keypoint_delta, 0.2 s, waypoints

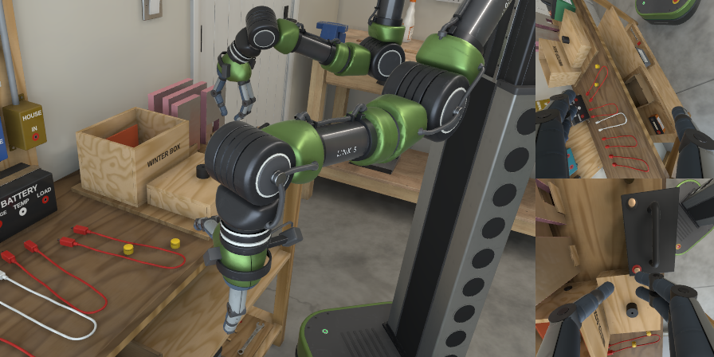R -59 454 1210, 0 100 0, 89 1 -46, 28, tips 0 -23 145, 12 22 147, -12 22 147. L -37 450 559, -25 76 59, 30 64 -70, 126, tips 0 75 145, 12 -74 147, -12 -74 147. Base. Camera 642, 3 47 88, 100 -7 0

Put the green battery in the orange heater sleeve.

R539503512500500500501500501t500501499i500500500m500499499 L500500500500500500499500500 B500500500
